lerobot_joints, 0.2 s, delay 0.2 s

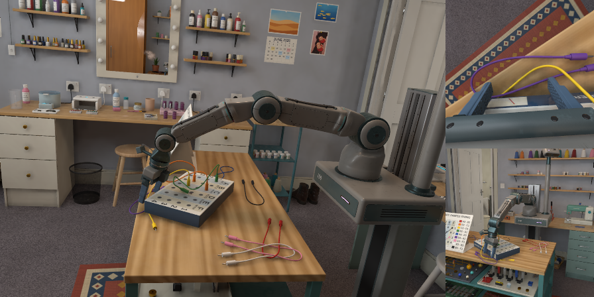R joints 4 77 -6 44 -1 47 26, 795 -96 838, 21 -12 -97, -50 -87 0, 90. Torso joints 589. Base. Camera 774 1093 1393, -18 -94 -29, -98 16 9
{"j1.pos": 3.5, "j2.pos": 76.6, "j3.pos": -5.8, "j4.pos": 43.9, "j5.pos": -0.7, "j6.pos": 47.1, "j7.pos": 26.0, "grip.pos": 82, "t1.pos": 589.0, "forward.pos": 0.0, "left.pos": 0.0, "turn_left.pos": 0.0}

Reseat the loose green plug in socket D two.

{"j1.pos": 2.2, "j2.pos": 71.2, "j3.pos": -5.1, "j4.pos": 56.1, "j5.pos": -1.3, "j6.pos": 39.6, "j7.pos": 24.1, "grip.pos": 82, "t1.pos": 589.0, "forward.pos": 0.3, "left.pos": 0.0, "turn_left.pos": 0.0}
